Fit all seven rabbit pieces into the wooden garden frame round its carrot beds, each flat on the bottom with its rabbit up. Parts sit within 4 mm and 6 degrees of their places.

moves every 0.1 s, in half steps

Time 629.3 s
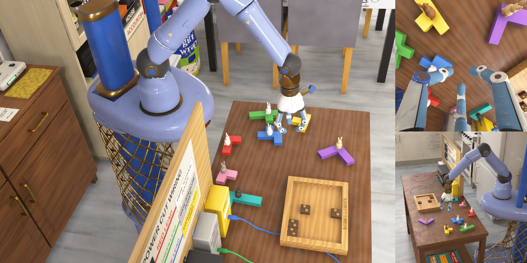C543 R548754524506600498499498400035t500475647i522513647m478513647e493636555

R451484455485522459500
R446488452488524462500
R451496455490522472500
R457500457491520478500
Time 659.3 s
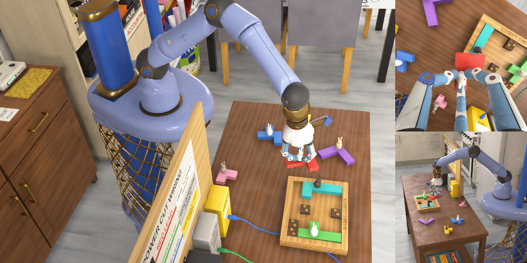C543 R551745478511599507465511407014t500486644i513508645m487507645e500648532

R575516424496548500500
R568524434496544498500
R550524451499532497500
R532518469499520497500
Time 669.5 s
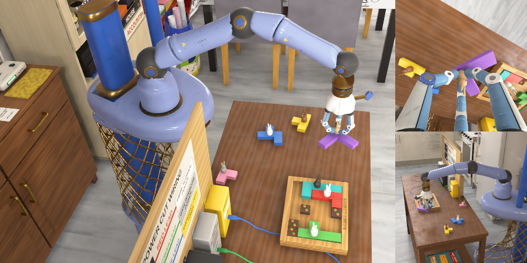C543 R583747509501600500469500405013t500486645i513508645m488507645e515667550

R467484458501448503500
R466494458500446500500
R465498459500446500500
R465498459499446502500
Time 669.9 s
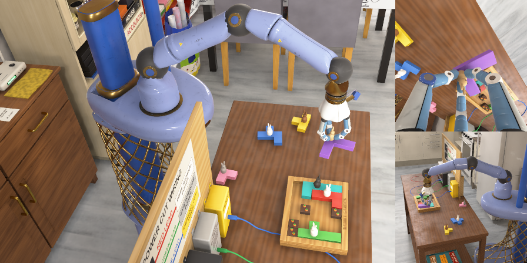C543 R576745499501600500510500401013t500486645i513508645m488507645e512661545

R466500460499448502500
R466498460500446500500
R465500459500446500500
R465500459500446500500
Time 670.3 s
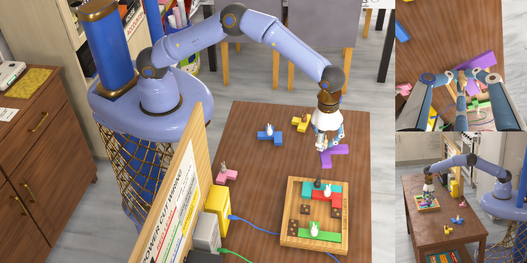C543 R568746490501600500549500413013t500486645i513508645m488507645e508657539

R467498458500446500500
R466498458500448500500
R465500459500448500500
R466500460500446500500
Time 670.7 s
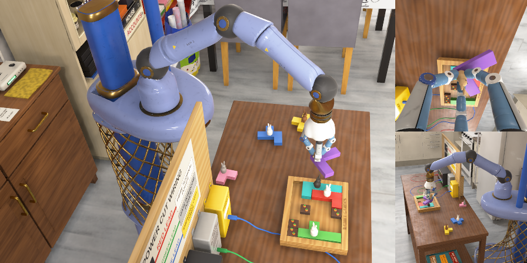C543 R562746482501600501576500436013t500486645i513508645m488507645e504654532

R466498460500446500500
R465498459500448500500e484494474
R466498458500448500500
R466498458500446500500
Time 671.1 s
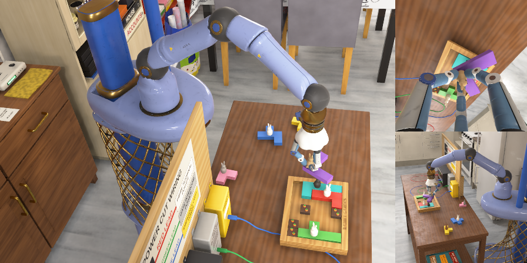C543 R554745472501600501597499476013t500486645i513508645m488507645e500653525

R465500459500446500500
R465500459500446500500
R468500461500450500500
R471504465500454500500
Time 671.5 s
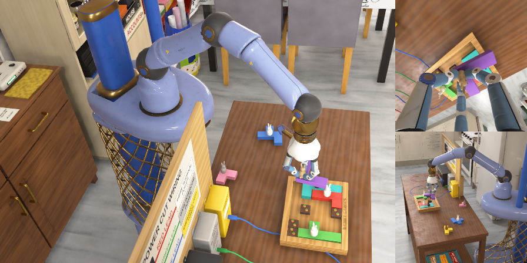C543 R547746463501600501599499516013t500486645i513508645m488507645e496652518

R479520476500466500500
R485538486500480500500
R494554495500490500500
R497560496i464480468
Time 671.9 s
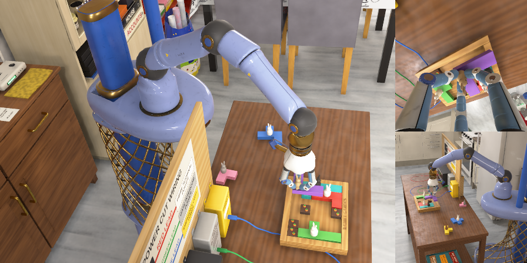C543 R544753460500600502595499530013t500486645i513508645m488507645e495655514

R500546500
R501528503
R499514502
R500504500
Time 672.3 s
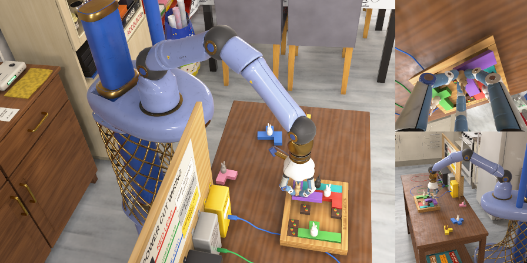C543 R544761460500600501595499530013t500486645i513508645m488507645e496659512

hold
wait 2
R500502500501500498500
R497506501
R497508501501500498500
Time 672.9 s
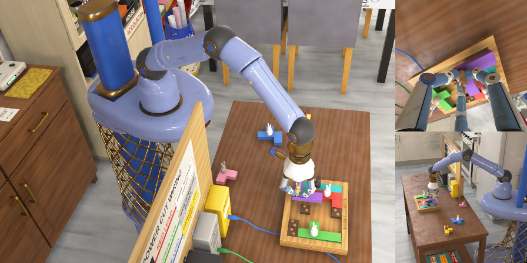C543 R544762460501600502595498530013t500486645i513508645m488507645e496659512

R497508501
R497510501
R498510499
R500508500
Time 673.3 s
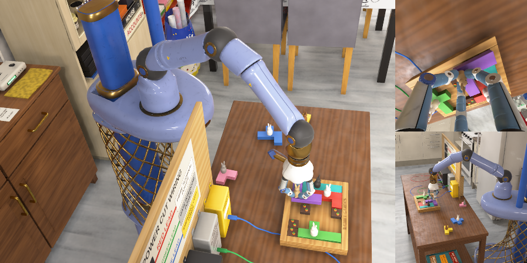C543 R544764460502600502595498530013t500486645i513508645m488507645e496660511

R500508500
R500510500
R500510500
R500510500
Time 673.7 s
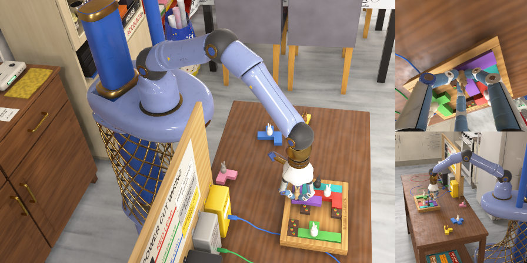C543 R544766460502600502595498530013t500486645i513508645m488507645e497661511

R499510502
R499508502
R500506500
R500504500
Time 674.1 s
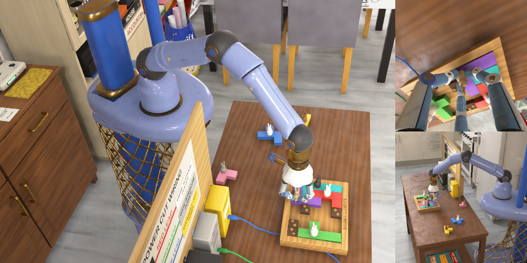C543 R544768460502600502595498530013t500486645i513508645m488507645e497662510

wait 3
R500500500t500515492i479488487m520489488
R500498500t500499500i499500500m501500500
Ri501500500m499500500
Rt500499500i501501500m499501500
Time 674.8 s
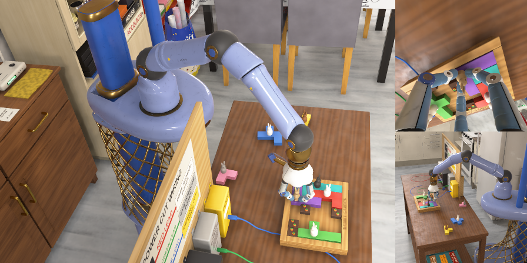C543 R544768460502600502595498530018t500484645i515509646m486508646e497662511

Rt500499499i501501499m499501499
Rt500498499i501501499m499501499
R500498500t500493500i505503500m494504500
R500494500t500493501i506503501m494504501
R500482500t500495501
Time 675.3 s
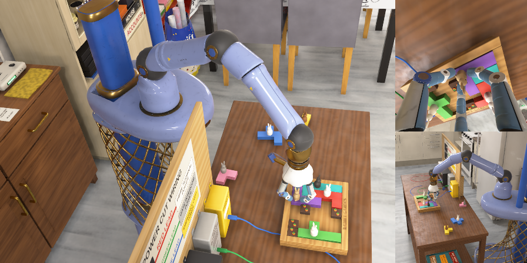C543 R544767460502600502595498530026t500479645i518511645m482511645e497661511

R499468502499500497500t500497501m497501501e497480514
R498444512493500492500e486448531
R497422528487500486500t500499501
R491426556475498474500
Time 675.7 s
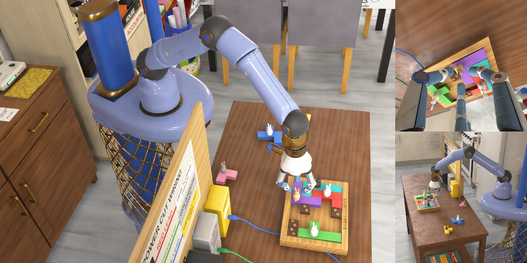C543 R544758462506600498595495530034t500475646i522513646m478512646e493650517

R487446586467498463500
R483468608470498462500
R481490616480498469500
R482500619491496478500
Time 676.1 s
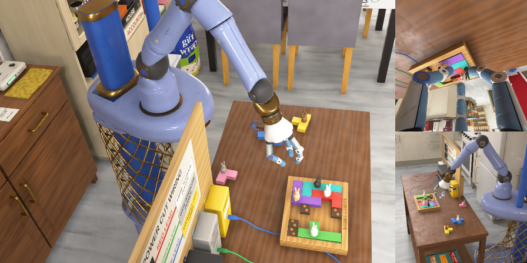C543 R541748484534591477590475535034t500475647i522513646m478512646e478630532

R483500617500496487500
R484500618508496497500
R487502617516494508500
R488506615521494520500
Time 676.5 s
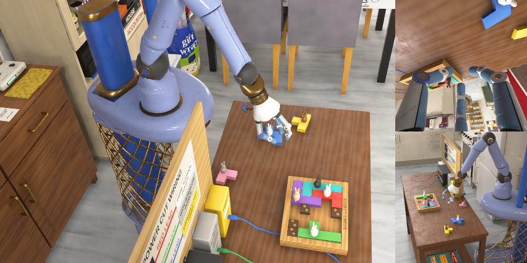C543 R537748510539590482588470537034t500475647i522513646m478512646e472624542

R490514612523496530500
R492530611522496541500
R493544600519498546500
R496540572513498540500
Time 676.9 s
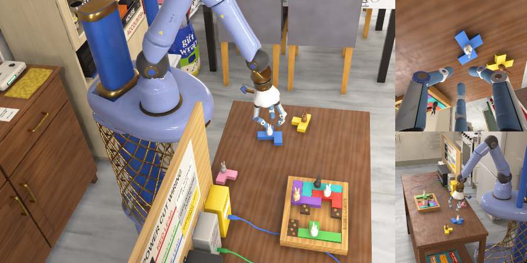C543 R534754535513599497593489535034t500475647i522513646m478512646e481627556

R497528546506498528500
R498514521504500513500
hold
hold
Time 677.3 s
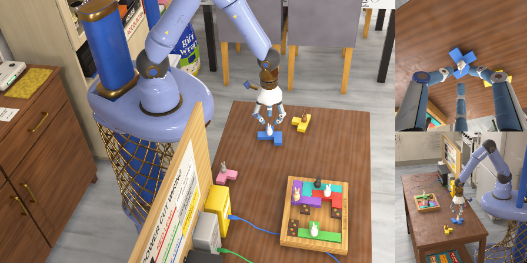C543 R533758541501600500593500536034t500475647i522513646m478512646e487631559

hold
R500500500
hold
hold
R500514500
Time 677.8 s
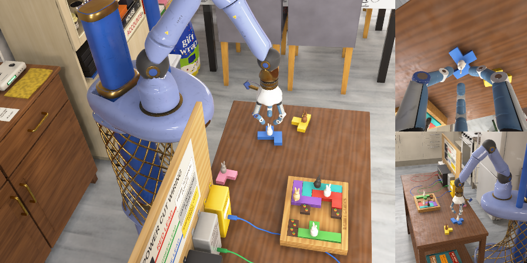C543 R533758541501600500593499536034t500475647i522513646m478512646e487631559

R500530500499500502500
R500544500
R499550502
R500544500
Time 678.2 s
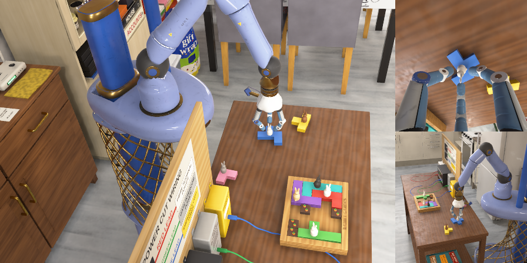C543 R533766541499600500593501536034t500475647i522513646m478512646e493636558

R500534500
R500522500
R500512500
hold
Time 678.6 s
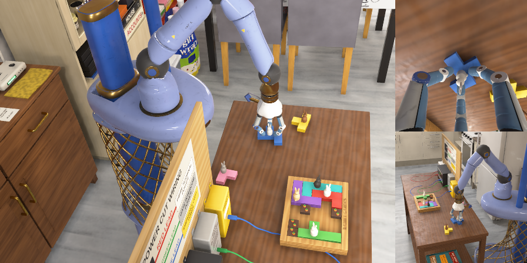C543 R533773541500600500593500536034t500475647i522513646m478512646e497639557

hold
hold
Rt500505500i496498500m504498500
Rt500511500i491495500m509495500
Rt500511500i490494500m510495500
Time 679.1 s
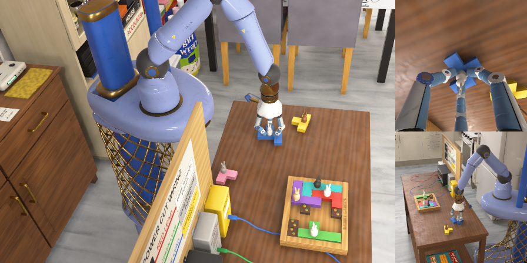C543 R533773541500600500593500536026t500480647i518511646m482510647e497639557

Rt500508497i490494496m510494496
Rt500518490i478487485m523487485
Rt500527482i468482473m533481472
R498496499t500525484i470483476m531482475
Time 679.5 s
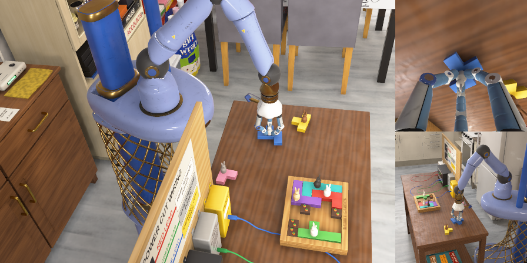C543 R533773541500600500593500536014t500486645i513507645m487508645e497639557

R498486499t500526483i469483474m532481473
R500474500t500527482i468482473m533480471
R500462500i467481472m534480470e479480514
R500460500i467481471m535480469
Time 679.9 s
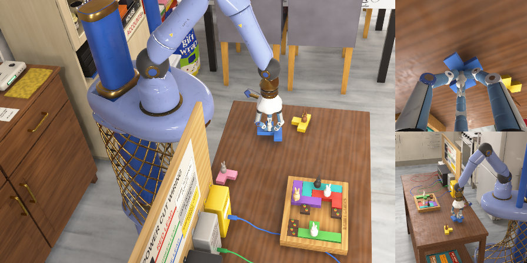C543 R533766541500600500593500536013t500486645i513507645m487508645e493636558

R502464501t500527481
R500476500
hold
R500498500
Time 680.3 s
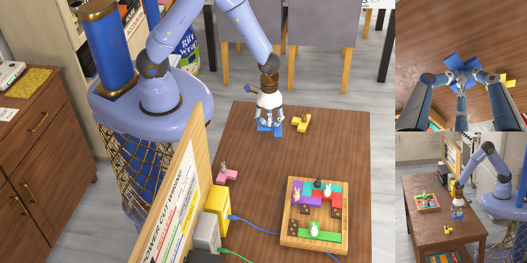C543 R533762541500600500593500536013t500487645i513507645m487508645e490633560

Rt500527482i466481470m535479468
hold
R500490496500504500500
R501476489500510500500
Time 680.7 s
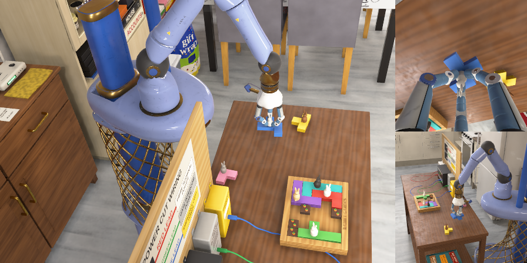C543 R533762540500600500594500535013t500487645i513508645m487508645e490633560

R503452477500522500500
R503430463500536500500
R506428454500544500500
R509446448500550500500
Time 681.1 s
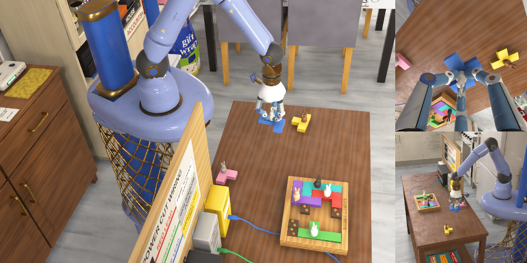C543 R534747532500600500600500506013t500487645i513508645m487508645e483628559

R510468446498552499500
R507488447498552499500
R505498446500552500500
R508500446500552500500
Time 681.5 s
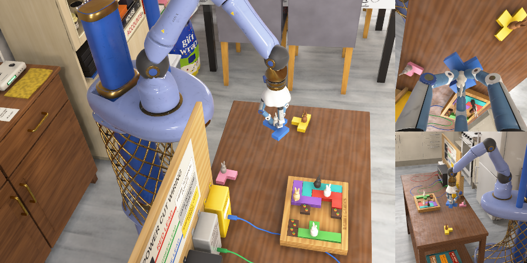C543 R536745520500600500594500467013t500487645i513508645m487508645e485630557

R508500446498552499500e526520498
R505500446498552499500
R507500447498552499500
R508500446498552499500
